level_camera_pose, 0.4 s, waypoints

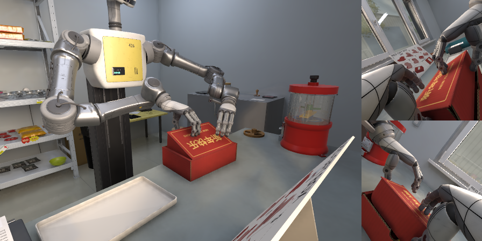R 29 248 751, 24 96 -14, 82 -28 -50, 57, tips 13 15 134, 25 88 135, 7 88 135, -11 84 132. L 155 259 778, -25 90 -37, 10 40 91, 63, tips 13 -15 134, 25 -93 136, 6 -94 135, -12 -94 131. Base. Camera 1165, 0 25 97, 100 0 0
R507562438524596486582472450057t500500500i500500500m500500500r500500500 L539565444475590463510540591063t500500500i500500500m500500500r500500500 B500500500

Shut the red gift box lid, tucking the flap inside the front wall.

R507562438524596486582472450055t499501500i500498500m500500501 L539565444475589463510541591079t498516499
